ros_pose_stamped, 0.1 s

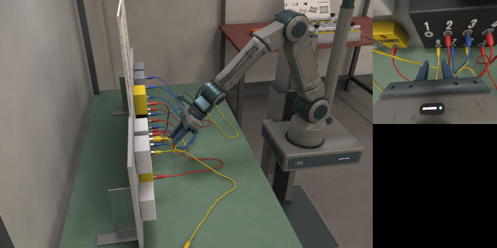R 173 -582 140, 6 -66 -74, -100 -8 -1, 32. Base. Camera 1192 -649 821, -85 10 -52, 13 99 -2
pose: {position: {x: 0.1734, y: -0.5822, z: 0.1400}, orientation: {x: 0.685, y: -0.635, z: 0.265, w: 0.239}}
gripper: {position: 0.0316}
base: {forward: 0.0000, left: 0.0000, turn_left: 0.000}

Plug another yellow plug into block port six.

pose: {position: {x: 0.2024, y: -0.5446, z: 0.1761}, orientation: {x: 0.712, y: -0.613, z: 0.264, w: 0.221}}
